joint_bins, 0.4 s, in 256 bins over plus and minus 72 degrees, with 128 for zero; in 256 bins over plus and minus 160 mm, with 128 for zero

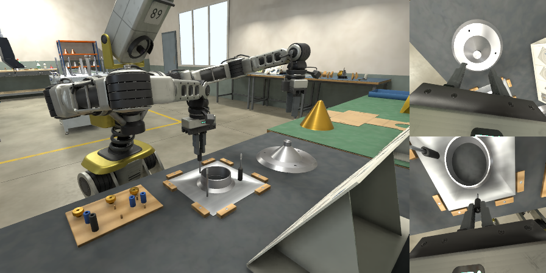R joints 100 2 -96 105 -82 83 -62, 304 68 914, 0 0 -100, -28 -96 0, 14. L joints 107 49 -95 68 -82 102 -126, 523 362 1023, 0 0 -100, 58 -82 0, 53. Torso joints 356. Base. Camera 747 -508 1224, -55 76 -34, 81 58 -1

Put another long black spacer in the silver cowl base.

120 127 119 127 118 121 129 0 128 128 128 128 128 128 128 122 128 128 128 128
